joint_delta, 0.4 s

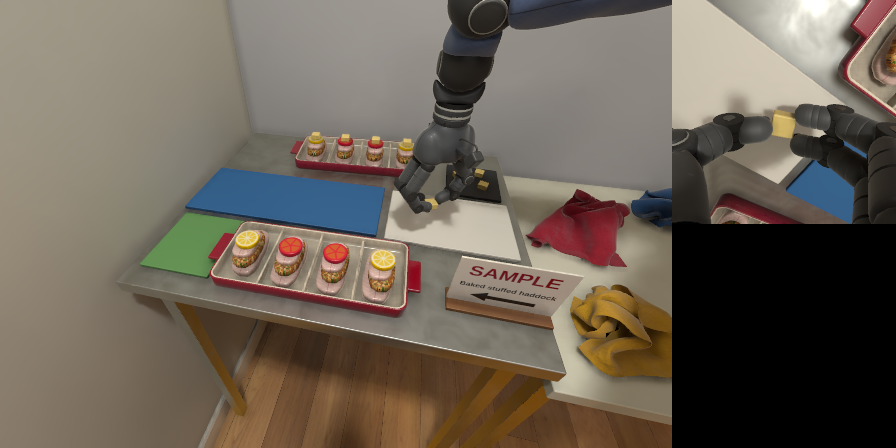R joints 132 41 -121 123 -73 24 61, 634 -221 83, 0 -1 -100, -27 96 -1, 17, tips 0 -22 159, 15 18 160, -15 17 160. Torso joints 531. Base. Head -2 41. Camera 139 -9 474, 75 -3 -66, -4 -100 0

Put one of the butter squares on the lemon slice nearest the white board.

R499465565581519520752496t500502499i500498499m500498500 T501 B500500500
